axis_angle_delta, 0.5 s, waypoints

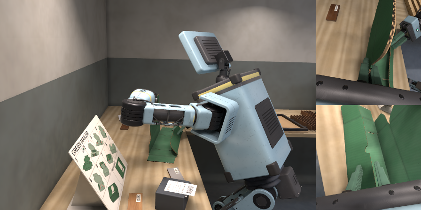R 434 -74 60, 18 77 -61, 69 34 64, 30. L 477 114 181, 31 -60 -74, -89 -45 -1, 3. Base. Camera -367 1242 631, 56 -79 -25, -81 -59 3

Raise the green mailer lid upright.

right position: -1.6 -3.6 5.3; rotation: -0.48 -0.15 0.86 11.2; gripper: 0.0
left position: 0.0 -0.1 -0.8; rotation: -0.25 0.95 0.21 0.5; gripper: 0.0
base: 0.0 0.0 0.0
